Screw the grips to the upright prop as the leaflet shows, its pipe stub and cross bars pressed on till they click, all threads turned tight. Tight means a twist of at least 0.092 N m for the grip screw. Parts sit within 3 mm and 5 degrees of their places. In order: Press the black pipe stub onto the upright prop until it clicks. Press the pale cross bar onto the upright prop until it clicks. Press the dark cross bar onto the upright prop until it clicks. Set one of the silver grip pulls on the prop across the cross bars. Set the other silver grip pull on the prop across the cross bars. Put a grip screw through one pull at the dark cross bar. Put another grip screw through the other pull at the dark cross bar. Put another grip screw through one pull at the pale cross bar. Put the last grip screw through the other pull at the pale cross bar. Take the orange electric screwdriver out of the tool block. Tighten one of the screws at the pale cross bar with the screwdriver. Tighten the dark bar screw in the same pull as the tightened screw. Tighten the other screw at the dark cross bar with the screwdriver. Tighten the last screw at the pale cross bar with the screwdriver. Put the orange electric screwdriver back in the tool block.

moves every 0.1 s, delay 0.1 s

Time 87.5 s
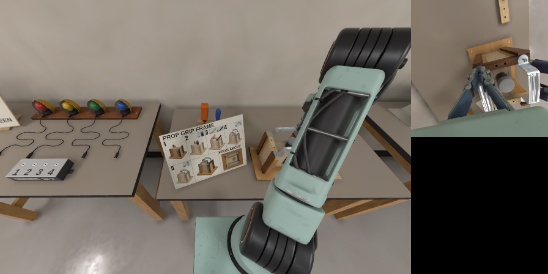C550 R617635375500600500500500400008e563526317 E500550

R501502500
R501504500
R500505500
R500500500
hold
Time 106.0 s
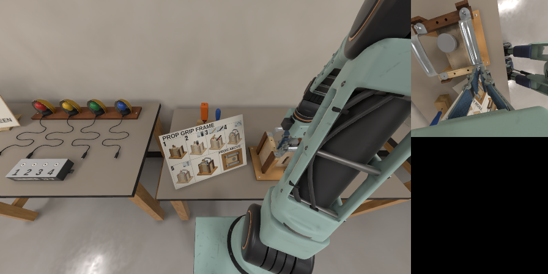C550 R580631345499600500501500400008e543504290 E500550

hold
hold
hold
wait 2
R500502500
R500504500
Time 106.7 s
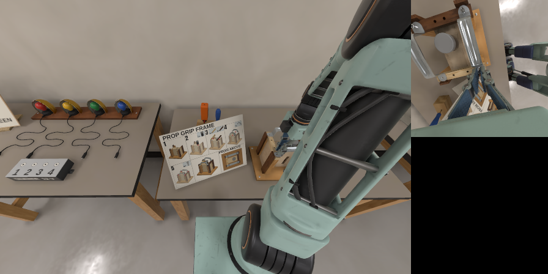C550 R581632345499600500501500400008e543504290 E500550

R500505500
R500505500500501499500
R501505500
R500505500
R500505500
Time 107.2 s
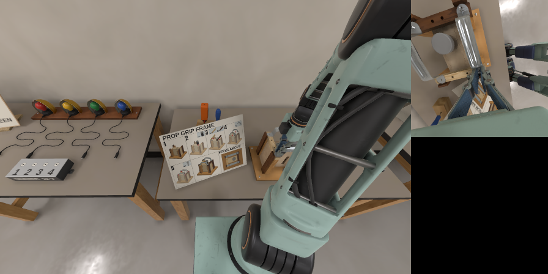C550 R581635345500600500500500400008e544505292 E500550

R500500500
hold
hold
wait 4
R500499500
R500498501
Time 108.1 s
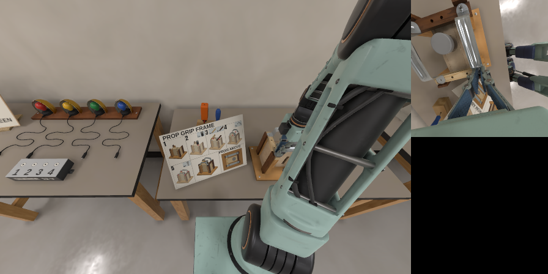C550 R581635345500600500500500400008e544505292 E500550

R500499501
R500502501
R500505500
R500505500
R500505500
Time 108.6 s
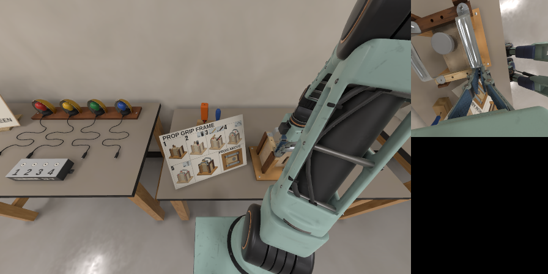C550 R581636345500600500500500400008e544505292 E500550

R500500500
hold
hold
hold
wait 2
R500500501500500500514
